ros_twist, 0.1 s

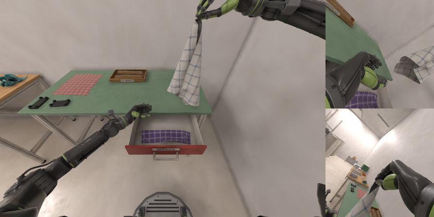R 555 -121 1386, 8 82 -56, 4 56 83, 0, tips 13 44 124, 20 50 125, 3 49 126, -12 47 122, -28 49 110. L 537 76 969, 8 -100 -1, -100 -8 0, 46, tips 15 -15 124, 21 -76 126, 4 -76 126, -13 -76 122, -27 -81 109. Base. Head 0 45. Camera 105 0 1420, 71 0 -71, 0 -100 0

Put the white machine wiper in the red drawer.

right_twist: {linear: {x: 0.000, y: 0.000, z: 0.000}, angular: {x: 0.00, y: 0.00, z: 0.00}}
right_gripper: {position: 0.000}
right_thumb: {thumb_x: 0.000, thumb_y: 0.000, thumb_z: 0.000}
right_index: {index_x: 0.000, index_y: 0.000, index_z: 0.000}
right_middle: {middle_x: 0.000, middle_y: 0.000, middle_z: 0.000}
right_ring: {ring_x: 0.000, ring_y: 0.000, ring_z: 0.000}
right_little: {little_x: 0.000, little_y: 0.000, little_z: 0.000}
left_twist: {linear: {x: 0.010, y: -0.038, z: 0.049}, angular: {x: 0.00, y: 0.00, z: -0.09}}
left_gripper: {position: 0.041}
left_thumb: {thumb_x: 0.000, thumb_y: -0.015, thumb_z: 0.000}
left_index: {index_x: 0.000, index_y: 0.047, index_z: 0.000}
left_middle: {middle_x: 0.000, middle_y: 0.035, middle_z: 0.000}
left_ring: {ring_x: 0.000, ring_y: 0.024, ring_z: 0.000}
left_little: {little_x: 0.000, little_y: 0.015, little_z: 0.000}
cmd_vel: {linear: {x: 0.000, y: 0.000}, angular: {z: 0.00}}
head: {pan: 0.00, tilt: 0.00}
